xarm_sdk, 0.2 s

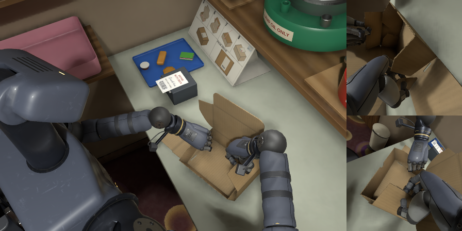R 481 -108 109, 1 -10 -100, -4 99 -10, 0, tips 17 32 105, 20 49 107, 7 45 63, -10 43 56, -22 42 51. L 506 68 29, 58 5 -81, -10 100 -1, 0, tips 16 -37 106, 19 -50 108, 6 -46 61, -10 -43 56, -22 -41 51. Base. Camera 42 -448 1064, 35 52 -78, 76 -65 -10
right.set_servo_cartesian([480.9, -107.9, 109.1, -174.3, 0.2, -177.8])
right.set_gripper_position(2)
right.move_thumb(17.2, 31.5, 105.2)
right.move_index(20.1, 48.6, 107.5)
right.move_middle(6.6, 44.9, 62.6)
right.move_ring(-9.9, 42.8, 55.5)
right.move_little(-21.8, 41.7, 50.6)
left.set_servo_cartesian([506.0, 68.5, 29.3, -179.1, 35.8, -173.8])
left.set_gripper_position(0)
left.move_thumb(15.8, -36.9, 105.9)
left.move_index(19.4, -50.0, 107.6)
left.move_middle(6.5, -45.5, 61.2)
left.move_ring(-10.3, -43.3, 56.1)
left.move_little(-22.4, -41.4, 50.7)
base.move(0.0, 0.0, 0.0)

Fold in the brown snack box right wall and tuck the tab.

right.set_servo_cartesian([483.0, -105.4, 106.8, -174.4, 0.2, -177.8])
right.set_gripper_position(4)
right.move_thumb(17.2, 32.4, 104.4)
right.move_index(21.1, 40.9, 101.2)
right.move_middle(6.6, 44.6, 63.2)
right.move_ring(-10.0, 43.0, 55.2)
right.move_little(-21.4, 41.7, 50.6)
left.set_servo_cartesian([506.4, 71.2, 14.3, -179.7, 35.0, -174.3])
left.move_thumb(20.2, -55.4, 96.1)
left.move_index(23.3, -33.2, 95.0)
left.move_middle(6.6, -44.6, 63.5)
left.move_ring(-10.4, -43.5, 56.2)
left.move_little(-21.9, -41.4, 51.2)
